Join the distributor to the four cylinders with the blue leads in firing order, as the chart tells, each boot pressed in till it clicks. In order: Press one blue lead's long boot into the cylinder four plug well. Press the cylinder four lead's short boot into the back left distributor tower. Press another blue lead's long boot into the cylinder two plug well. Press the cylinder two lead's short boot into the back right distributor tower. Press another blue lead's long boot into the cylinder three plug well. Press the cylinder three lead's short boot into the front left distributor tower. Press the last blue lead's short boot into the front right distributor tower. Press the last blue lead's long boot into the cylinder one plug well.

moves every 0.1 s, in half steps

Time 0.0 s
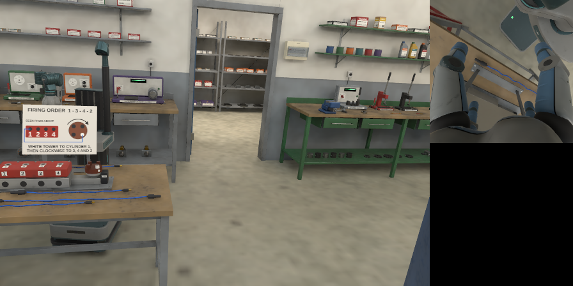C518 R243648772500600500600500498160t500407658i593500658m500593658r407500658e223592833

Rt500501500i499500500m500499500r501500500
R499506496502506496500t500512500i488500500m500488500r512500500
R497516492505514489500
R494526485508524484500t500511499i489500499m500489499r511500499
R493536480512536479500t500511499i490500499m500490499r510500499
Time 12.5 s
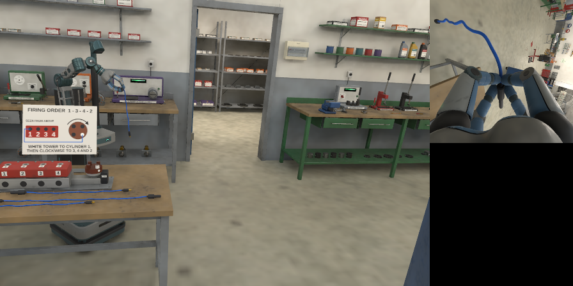C518 R343598830577562515556445438013t500486653i512500652m500518655r478500656e238592832

B492499582
B492499580
B492499578
B492499576
B492499572
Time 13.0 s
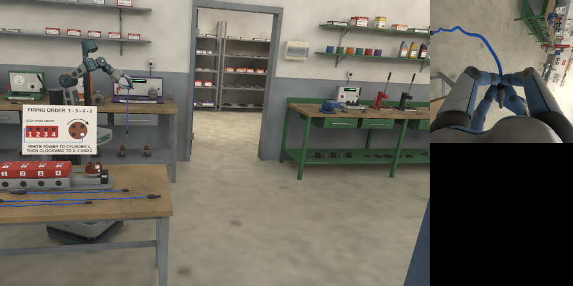C518 R348598861569562538572445457013t500486653i512500652m500518655r478500656e248592832

B493499568
B494499564
B494499559
B494499554
B495499549
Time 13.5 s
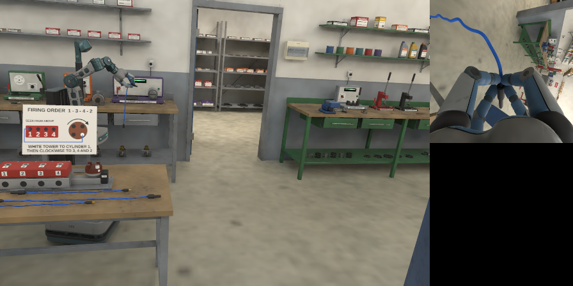C518 R345598885559562552580445475013t500486653i511500652m500518655r478500656e254592834

B496499544
B496499538
B497499532
B498499526
R502500499 B498499520
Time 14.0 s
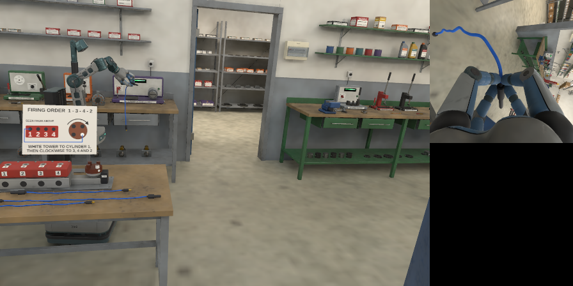C518 R342598898552562559582445485013t500486653i511500652m500518655r478500656e258592835

B498499514
R499498498 B499499507
B501500502
hold
B503499500
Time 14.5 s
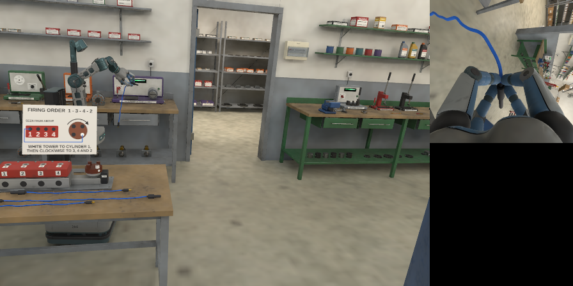C518 R342598899551562560583445486013t500486653i511500652m500518655r478500656e259592836

B505499500
B506500501
B507500502
B508500502
B509500502
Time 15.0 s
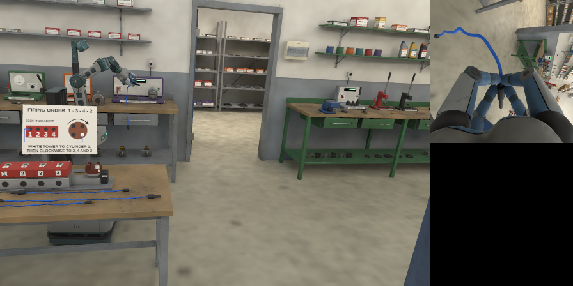C518 R345598899551562560583445486013t500486653i511500652m500518655r478500656e262592836

B509500503
B510500502
B510500502
B510500502
B510500502
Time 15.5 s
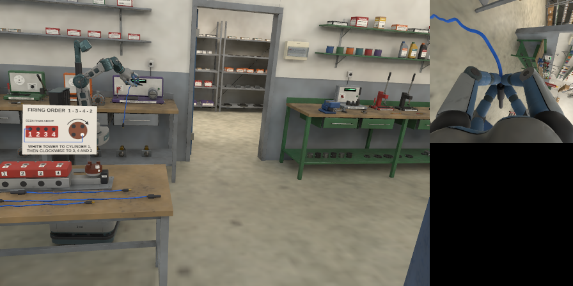C518 R350598900550562561583445487013t500486653i511500652m500518655r478500656e268592837

B510500501
B510500501
B509500501
B508500501
B506500500
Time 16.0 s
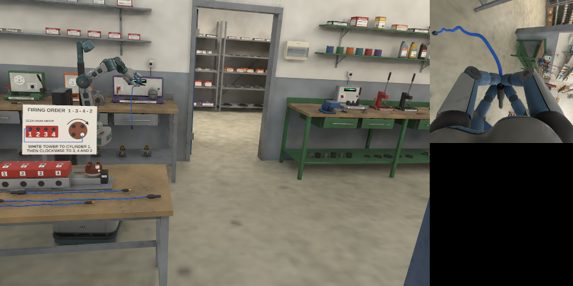C518 R355598901550562561583445487013t500486653i511500652m500518655r478500656e273592837

B505500500
B504500499
B503500499
hold
B501500499
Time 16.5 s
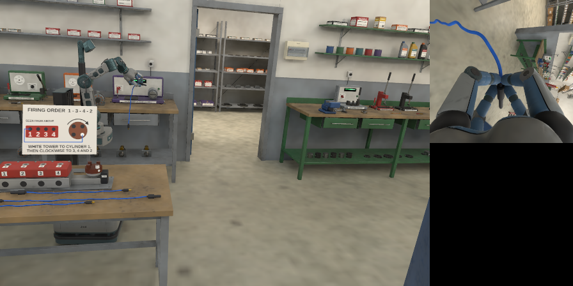C518 R357598902550562561583445487013t500486653i511500652m500518655r478500656e275592837

B502500499
B503500499
B504500500
B506500501
B507500501
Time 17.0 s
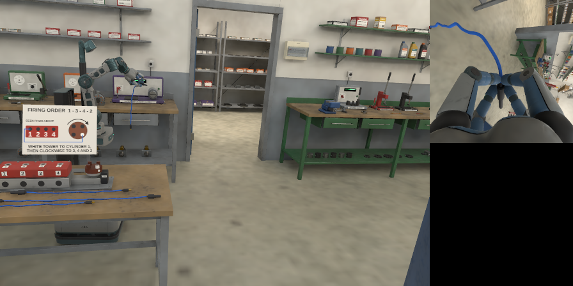C518 R359598902550562561583445487013t500486653i511500652m500518654r478500656e277592837

B508500501
B509500502
B509500502
B510500502
B510500502
